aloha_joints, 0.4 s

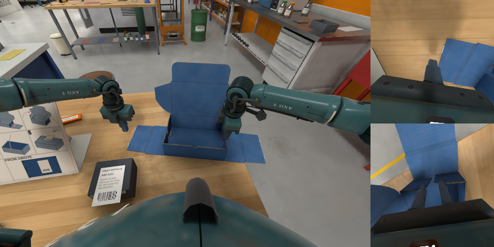R joints 78 33 -90 95 -106 83 -25, 488 -125 83, 10 -1 -99, -99 3 -10, 31. L joints 89 46 -112 82 -87 68 -147, 513 294 46, 0 0 -100, -3 -100 0, 0. Torso joints 422. Base. Head 4 47. Camera 105 6 530, 68 5 -73, 7 -100 0
[1.551, 0.804, -1.949, 1.429, -1.520, 1.185, -2.560, 0.00, 1.358, 0.568, -1.565, 1.657, -1.856, 1.446, -0.432, 0.29, 0.422, 0.000, 0.000, 0.000, 0.070, 0.819]

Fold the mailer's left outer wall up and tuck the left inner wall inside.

[1.478, 0.738, -1.954, 1.367, -1.542, 1.129, -2.542, 0.00, 1.339, 0.563, -1.578, 1.635, -1.870, 1.424, -0.442, 0.29, 0.422, 0.000, 0.000, 0.000, 0.069, 0.818]
